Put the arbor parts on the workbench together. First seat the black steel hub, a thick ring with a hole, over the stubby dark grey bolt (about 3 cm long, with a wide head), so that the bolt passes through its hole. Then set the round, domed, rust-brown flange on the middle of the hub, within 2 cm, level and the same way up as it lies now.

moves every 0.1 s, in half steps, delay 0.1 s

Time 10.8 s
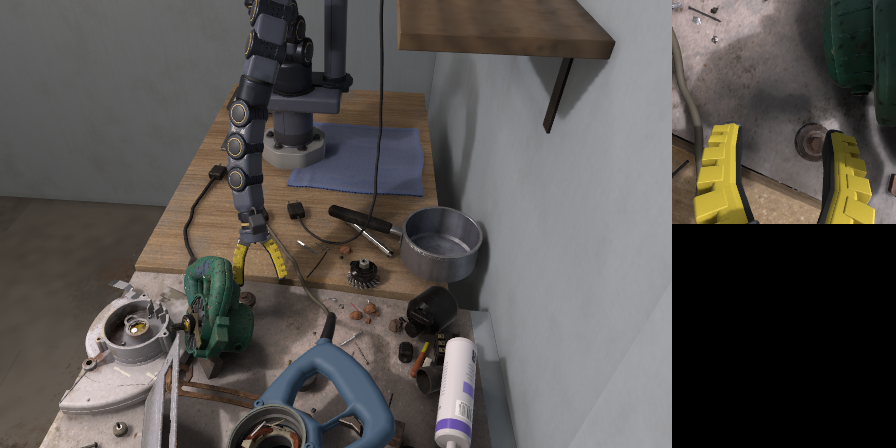C540 R467665413512584446402503482054e473578455

R479502500496514504500
R492500500
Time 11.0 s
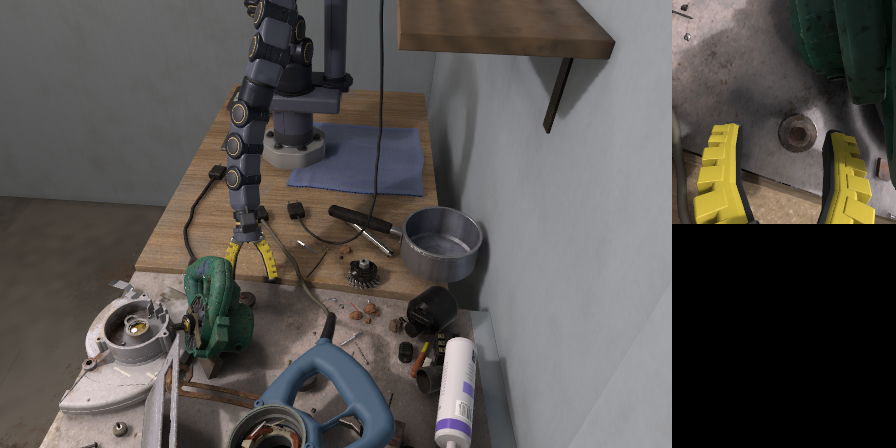C540 R464666414506583444401500490054e474579456

hold
hold
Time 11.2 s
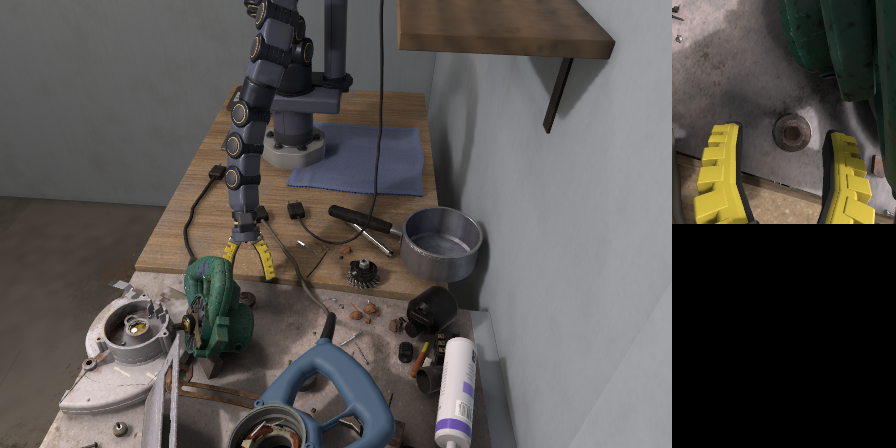C540 R463666414505582444400500491054e475580456

R495512494500500500470
R488526489
R486532491
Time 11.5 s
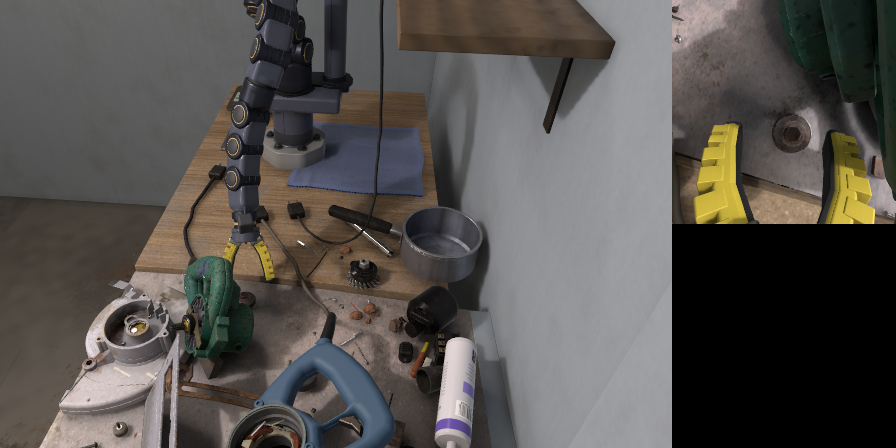C540 R463667413505582444400500491053e474581456

R491530492
R493526495
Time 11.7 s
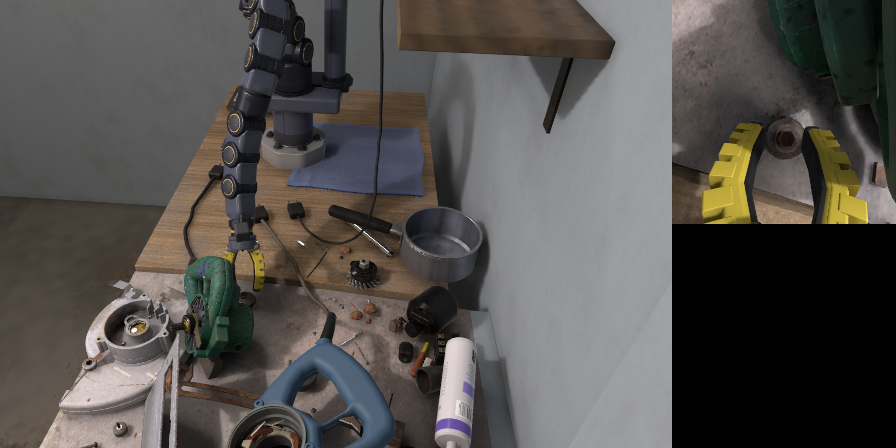C540 R461670412505582444400500491026e472584455

R496522498
hold
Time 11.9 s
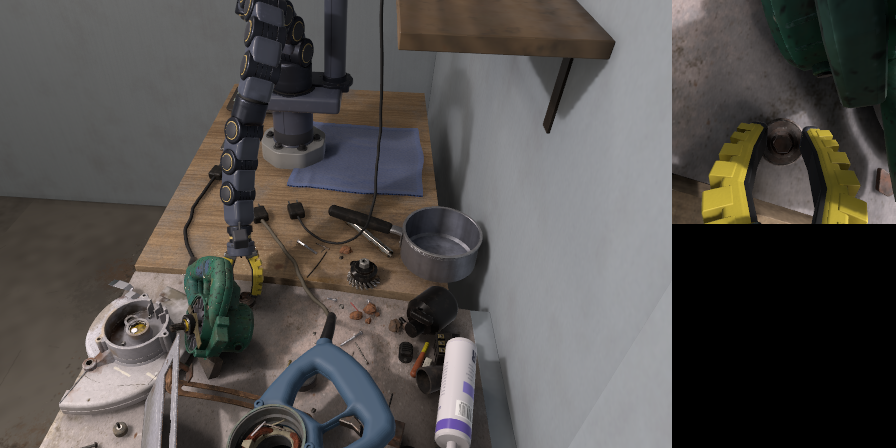C540 R461672412505582444400500491026e470587455

hold
hold
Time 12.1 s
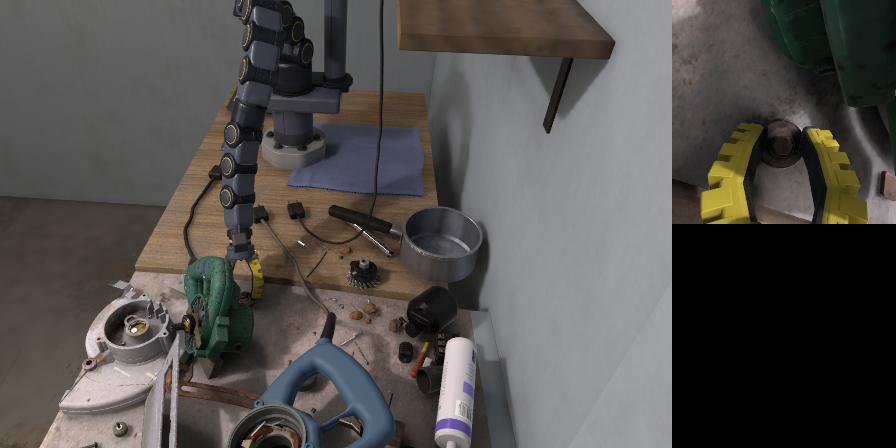C540 R460674411505582443400500491026e470588455

R501502501500500500474
hold
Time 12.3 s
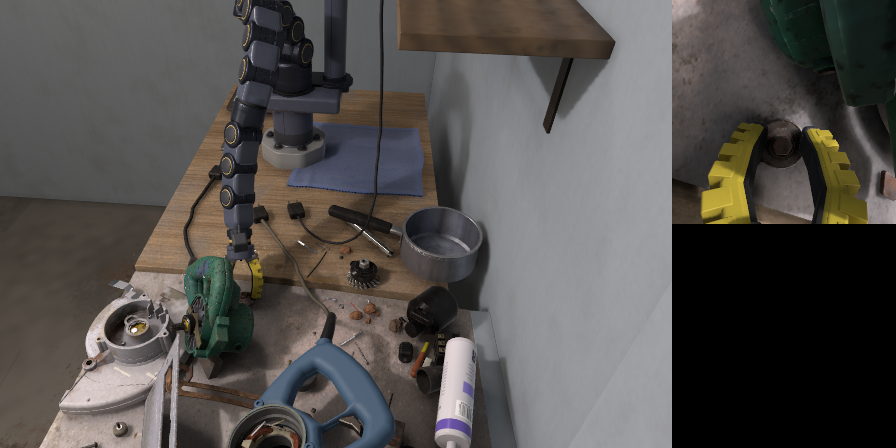C540 R460674411505582443400500491026e470588455

hold
hold
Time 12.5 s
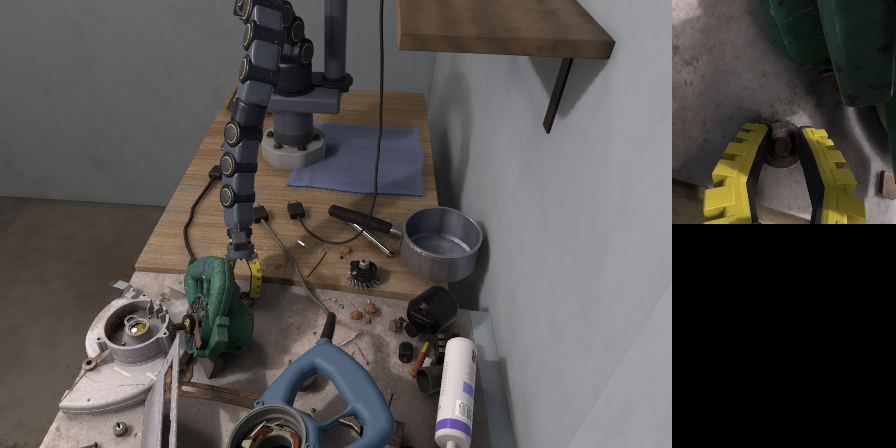C540 R460674411505582443400500491012e470588455

R500506500
R501488499503494500500
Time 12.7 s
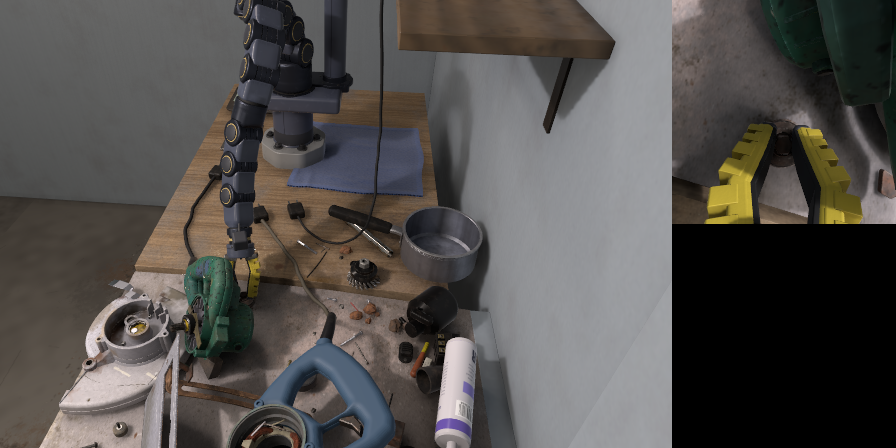C540 R460674412505582443400500491009e470587455

R509470495506486500500
R529460485504478499500
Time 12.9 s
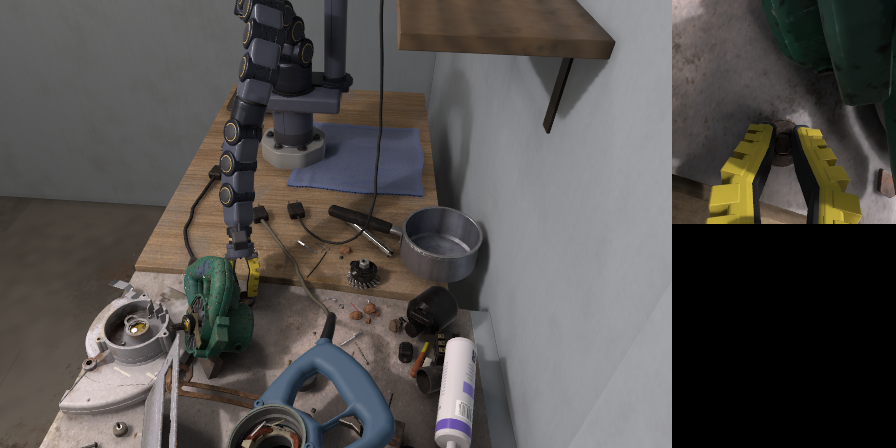C540 R461673412506583444401500489008e469586455

R550462472504472496500
R565470455503472495500
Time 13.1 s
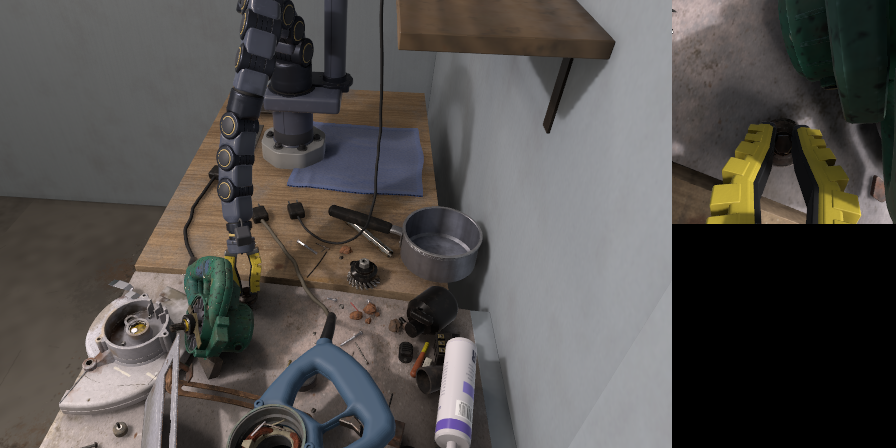C540 R463669410511584446402501481007e469582454

R570478443499474496500
R562488434497476497500
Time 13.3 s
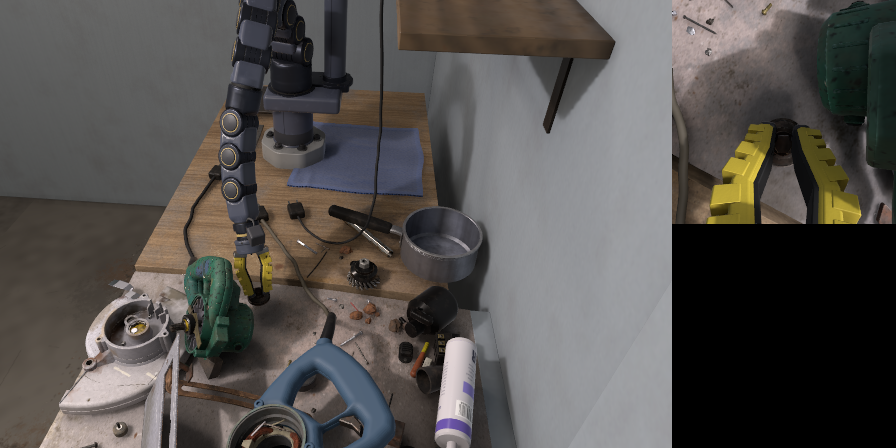C540 R468666407516584448404502473007e468579451

R552494426495478497500
R545498427492482500500
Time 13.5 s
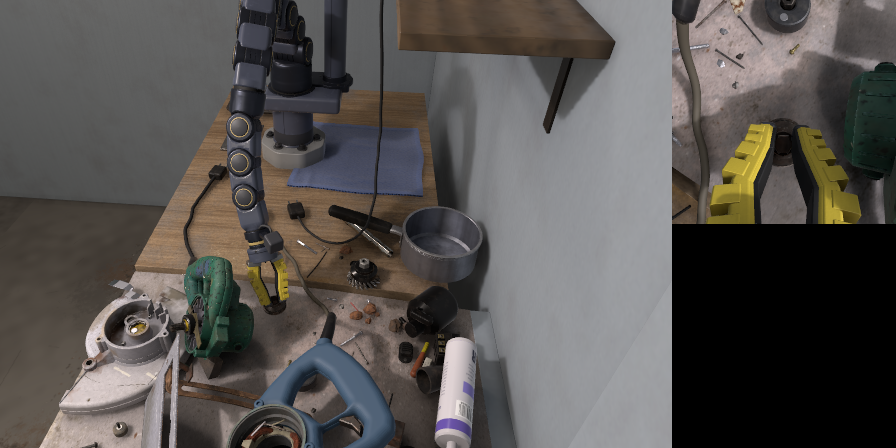C540 R477664398524583450407504462007e468580448

R539498433491484502500
R528500448493488501500
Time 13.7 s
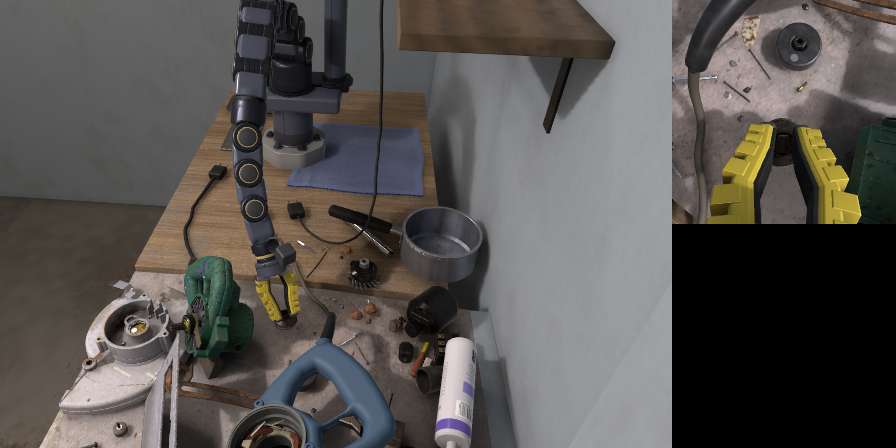C540 R482663390528582449410503456007e469583444

R519500464494492503500
R512500484
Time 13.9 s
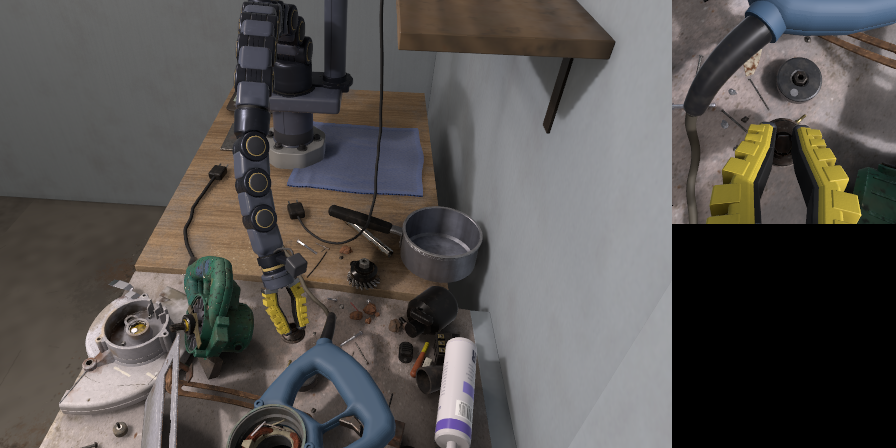C540 R485663383530580448412501452007e469586442

hold
R500500500500498500500
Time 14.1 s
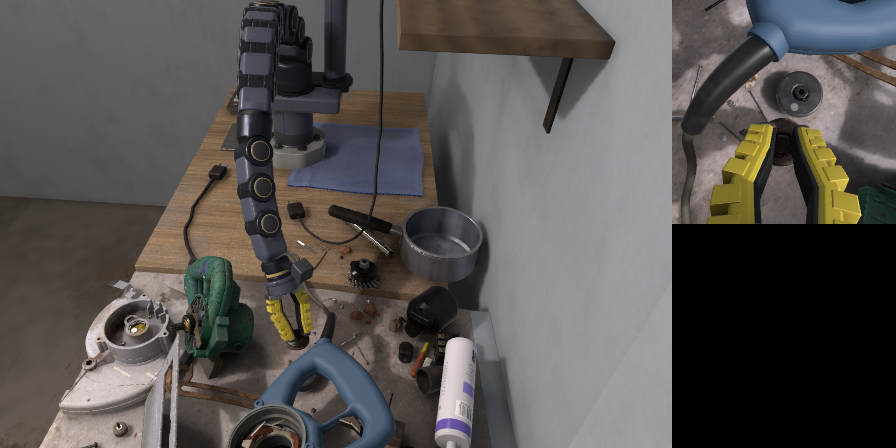C540 R487663381530580448413500450007e470587441

hold
hold
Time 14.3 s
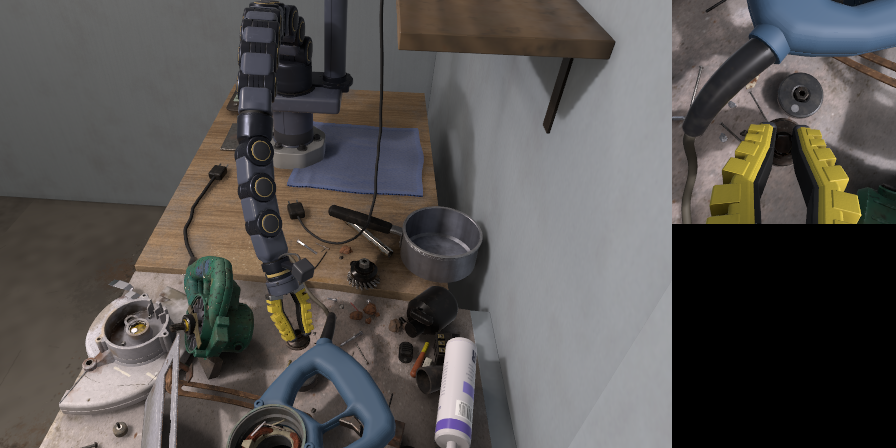C540 R487663381530580448414500450007e470587441

R505500482
R509502462
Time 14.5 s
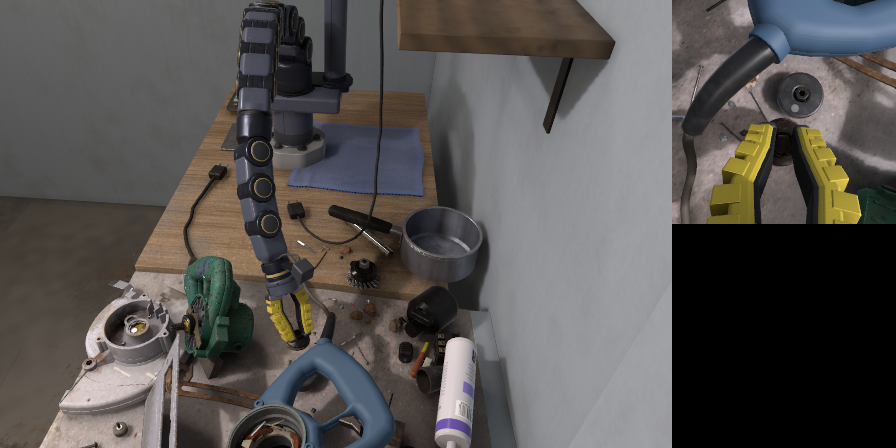C540 R487663381530580448414500449007e470588441

R510504457
R508506461
